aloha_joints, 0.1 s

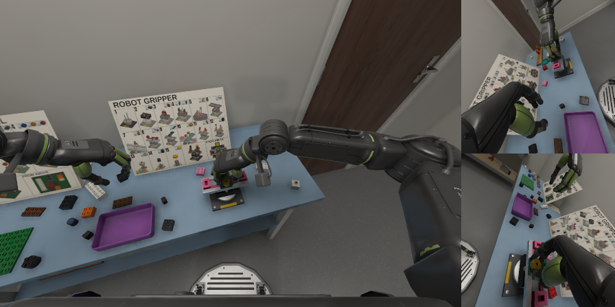R joints 78 35 -86 116 81 -53 -2, 376 13 951, 1 2 -100, 14 99 2, 17, tips 14 32 124, 25 64 127, 6 64 126, -10 43 56, -22 42 51. L joints 102 96 -93 129 106 -63 -19, 337 306 1038, 1 0 -100, -64 77 0, 31, tips 15 -24 124, 24 -70 126, 6 -70 125, -10 -40 66, -21 -39 59. Torso joints 436. Base. Head 0 49. Camera 100 2 1402, 66 0 -75, 0 -100 0
[1.783, 1.677, -1.616, 2.254, 1.850, -1.092, -0.331, 0.32, 0.015, -0.024, 0.124, 0.024, -0.070, 0.126, 0.006, -0.070, 0.125, -0.010, -0.040, 0.066, -0.021, -0.039, 0.059, 1.369, 0.607, -1.508, 2.022, 1.411, -0.929, -0.034, 0.18, 0.014, 0.032, 0.124, 0.025, 0.064, 0.127, 0.006, 0.064, 0.126, -0.010, 0.043, 0.056, -0.022, 0.042, 0.051, 0.436, 0.000, 0.000, 0.000, 0.000, 0.851]

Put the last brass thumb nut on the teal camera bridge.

[1.782, 1.675, -1.617, 2.251, 1.849, -1.091, -0.332, 0.33, 0.015, -0.024, 0.125, 0.024, -0.070, 0.126, 0.006, -0.070, 0.125, -0.010, -0.040, 0.066, -0.021, -0.039, 0.059, 1.315, 0.603, -1.480, 2.155, 1.033, -1.055, 0.541, 0.17, 0.014, 0.032, 0.124, 0.025, 0.064, 0.126, 0.006, 0.063, 0.125, -0.010, 0.043, 0.055, -0.022, 0.042, 0.050, 0.436, 0.000, 0.000, 0.000, -0.002, 0.850]
